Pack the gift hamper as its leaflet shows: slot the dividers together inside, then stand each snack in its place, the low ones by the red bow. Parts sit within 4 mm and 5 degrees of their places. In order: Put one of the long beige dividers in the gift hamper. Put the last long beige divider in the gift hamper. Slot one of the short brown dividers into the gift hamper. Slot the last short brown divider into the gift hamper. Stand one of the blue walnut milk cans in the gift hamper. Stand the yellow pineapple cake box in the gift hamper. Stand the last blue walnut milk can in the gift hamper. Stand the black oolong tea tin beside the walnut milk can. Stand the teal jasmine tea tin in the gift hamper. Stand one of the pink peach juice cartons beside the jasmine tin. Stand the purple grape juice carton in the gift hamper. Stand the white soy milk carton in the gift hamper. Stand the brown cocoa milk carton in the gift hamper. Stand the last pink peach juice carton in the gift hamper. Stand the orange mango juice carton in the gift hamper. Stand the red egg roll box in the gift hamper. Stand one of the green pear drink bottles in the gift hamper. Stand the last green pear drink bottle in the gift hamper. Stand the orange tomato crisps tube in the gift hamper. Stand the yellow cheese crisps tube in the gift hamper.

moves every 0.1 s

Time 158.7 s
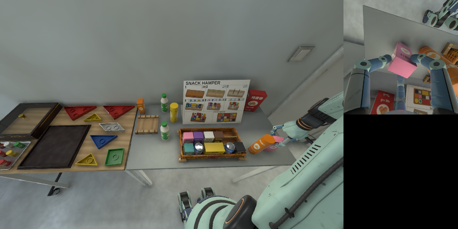C551 R649647324500600501403500523048t500469647i528516647m472516646e594530285

Rt500505500i499500500m504498500
Rt500505500m504498500
Rt500503499i496497498m503499499
Rt500507497i487492496m508495497
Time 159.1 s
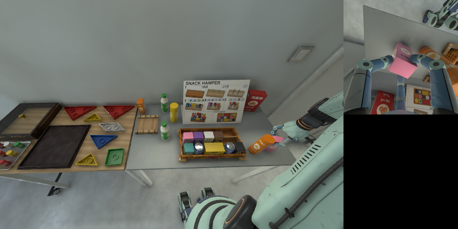C551 R649647324500600501403500523043t500472647i527516647m474515647e594530285

Rt500511496i481489493m515492494
Rt500513495i481490492m516491493
R499498500i483491493m517492493
R499487500i483492493
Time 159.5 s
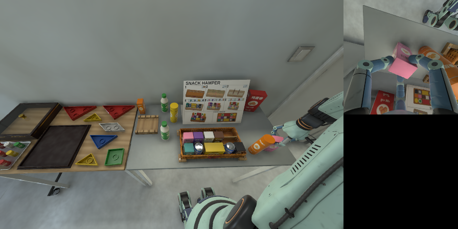C551 R649646323500600501403500523040t500474646i525514646m474514646e593530285

R498474500t500511496
R496460500
R494450501500499501500
R493446501
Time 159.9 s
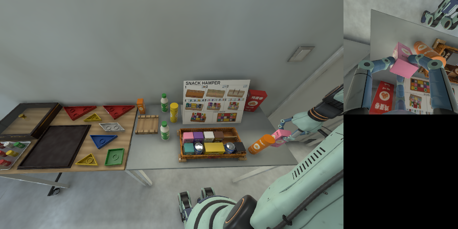C551 R647627324500600501402500522037t500476645i525513646m474513646e587524280

R493447501t500507497i482494493m518494493
R493447501500499500500
R490450501500498500500
R477463503499497501500
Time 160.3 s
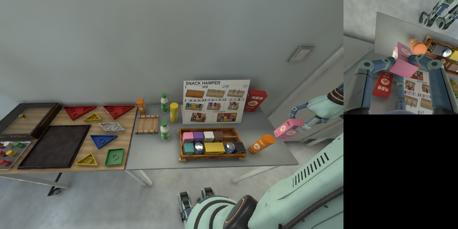C551 R642606324500600501402500520037t500477645i525513646m475513646e578518274

R462477505499496502500i481494493m519495493
R452489506500495502500
R448497507500494501500
R447504507500494501500i480495492m519495492
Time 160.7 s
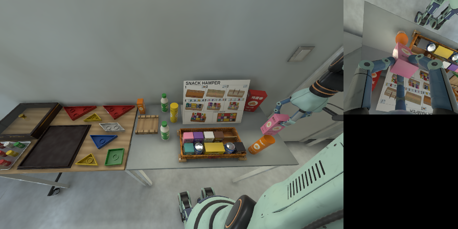C551 R621602327499600501401499512037t500477645i525513646m475513646e567513268

R450510506500494502500
R452518506500494502500
R455524506500495502500t500506498i481496493m518496493
R456527505501495502500t500505498
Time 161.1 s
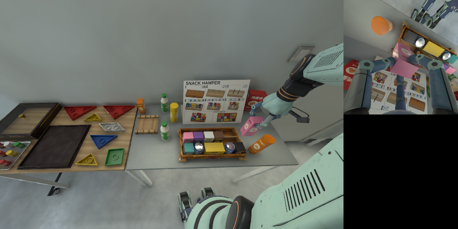C551 R600611329497600500400497504037t500477645i525514646m475514646e560512264

R457528505501495502500i480495492
R462530504500496501500m519496492
R470533504500496501500
R483528503i480495492
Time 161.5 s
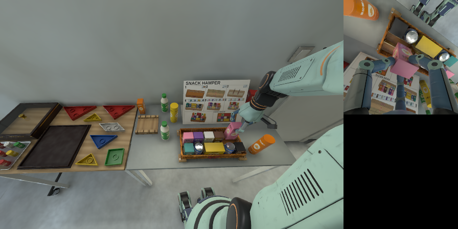C551 R585625331496600500400496497037t500477645i525514646m475514646e558512266

R494520501i481496493m519496493
R499512499t500504499
hold
R500500500
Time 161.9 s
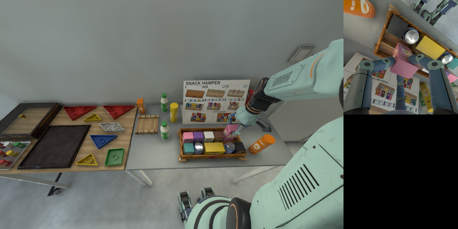C551 R584629331496600500400496497038t500477645i525514646m475514646e559513269

Rm520497493
Rt500503499
Ri480496493
hold
hold
